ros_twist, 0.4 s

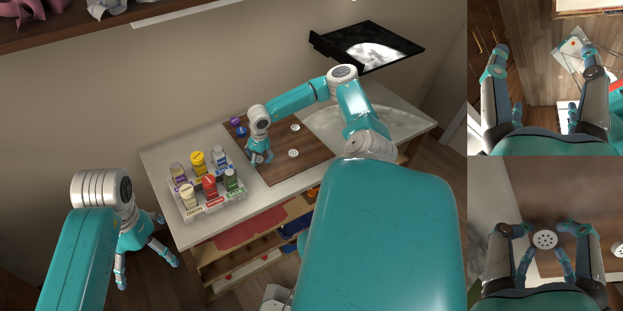R 378 -441 780, 0 -1 -100, -100 7 0, 51, tips 0 -32 123, 32 0 123, 0 32 123, -32 0 123. L 445 126 1088, 0 0 -100, 0 -100 0, 126, tips 0 73 123, 73 0 123, 0 -73 123, -73 0 123. Base. Camera 153 285 1659, 28 -60 -75, -93 -36 -5

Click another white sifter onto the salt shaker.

right_twist: {linear: {x: 0.001, y: 0.000, z: 0.000}, angular: {x: 0.00, y: 0.00, z: 0.00}}
right_gripper: {position: 0.042}
right_thumb: {thumb_x: 0.000, thumb_y: 0.008, thumb_z: -0.001}
right_index: {index_x: -0.014, index_y: 0.000, index_z: 0.000}
right_middle: {middle_x: 0.000, middle_y: -0.012, middle_z: 0.001}
right_ring: {ring_x: 0.011, ring_y: 0.000, ring_z: -0.002}
left_twist: {linear: {x: 0.000, y: 0.000, z: 0.000}, angular: {x: 0.00, y: 0.00, z: 0.00}}
left_gripper: {position: 0.126}
left_thumb: {thumb_x: 0.000, thumb_y: 0.000, thumb_z: 0.000}
left_index: {index_x: 0.000, index_y: 0.000, index_z: 0.000}
left_middle: {middle_x: 0.000, middle_y: 0.000, middle_z: 0.000}
left_ring: {ring_x: 0.000, ring_y: 0.000, ring_z: 0.000}
cmd_vel: {linear: {x: 0.000, y: 0.000}, angular: {z: 0.000}}
